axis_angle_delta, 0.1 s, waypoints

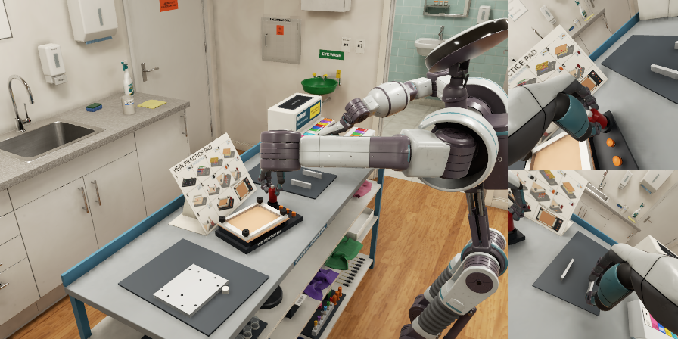R 599 -280 164, 0 1 -100, 100 -5 0, 24, tips 21 35 153, 30 80 155, 6 80 154. L 706 42 107, 0 0 -100, -97 25 0, 27, tips 21 -35 153, 33 -83 154, 8 -83 154. Base. Camera -115 1495 1023, 48 -76 -44, -85 -52 -3

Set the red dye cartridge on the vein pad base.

right position: 0.0 0.0 0.0; gripper: 2.5; thumb: 0.0 -0.1 0.0; index: 0.0 0.0 0.0; middle: 0.0 -0.1 0.0
left position: 0.0 -0.1 -0.7; rotation: 0.76 -0.31 0.56 0.4; gripper: 1.2; thumb: 0.0 -1.5 -0.4; index: -0.1 0.8 -0.2; middle: 0.0 0.7 -0.2
base: 0.0 0.0 0.0
